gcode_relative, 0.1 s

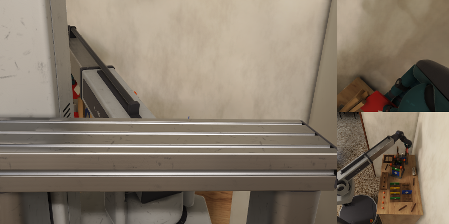R 819 331 1164, -1 1 -100, 99 -13 -1, 0, tips 15 39 121, 23 53 121, 7 52 122, -8 29 64, -17 30 56. Base. Camera -527 5 1492, 94 -6 -33, -5 -100 3

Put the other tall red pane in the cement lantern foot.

G91 G1 X-0.8 Y0.1 Z-14.0 A0.0 B0.0 C0.0 S0.6
